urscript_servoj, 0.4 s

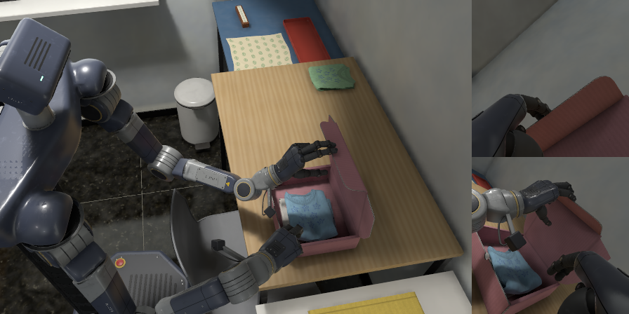R joints 40 42 -37 93 64 -74 -33, 570 -159 1029, 28 29 -91, 64 66 40, 82, tips 15 -2 124, 24 95 126, 6 95 126, -10 40 66, -21 39 60. L joints -13 34 -19 64 -122 -44 118, 701 47 1121, 99 14 -6, -6 -1 -100, 88, tips 15 5 125, 23 -97 125, 6 -99 126, -10 -40 66, -21 -39 60. Torso joints 601. Base. Camera 445 -641 1996, 1 63 -78, 100 -3 -1
servoj([0.7009, 0.7258, -0.6405, 1.6284, 1.1179, -1.2927, -0.5698]) # right
rq_move(37) # right
set_thumb([0.015, -0.002, 0.124]) # right
set_index([0.024, 0.095, 0.126]) # right
set_middle([0.006, 0.095, 0.126]) # right
set_ring([-0.010, 0.040, 0.066]) # right
set_little([-0.021, 0.039, 0.060]) # right
servoj([-0.2194, 0.6020, -0.3321, 1.1257, -2.1211, -0.7634, 2.0663]) # left
rq_move(20) # left
set_thumb([0.015, 0.005, 0.125]) # left
set_index([0.023, -0.097, 0.125]) # left
set_middle([0.006, -0.099, 0.126]) # left
set_ring([-0.010, -0.040, 0.066]) # left
set_little([-0.021, -0.039, 0.060]) # left
set_torso([0.601])
set_base([0.000, 0.000, 0.0000])

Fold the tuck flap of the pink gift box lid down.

servoj([0.7000, 0.7264, -0.6405, 1.6267, 1.1178, -1.2918, -0.5702]) # right
rq_move(38) # right
set_thumb([0.016, -0.001, 0.125]) # right
set_index([0.024, 0.096, 0.125]) # right
servoj([-0.2336, 0.5835, -0.3113, 1.1065, -2.1589, -0.7747, 2.1003]) # left
rq_move(31) # left
set_index([0.024, -0.090, 0.127]) # left
set_ring([-0.011, -0.040, 0.067]) # left
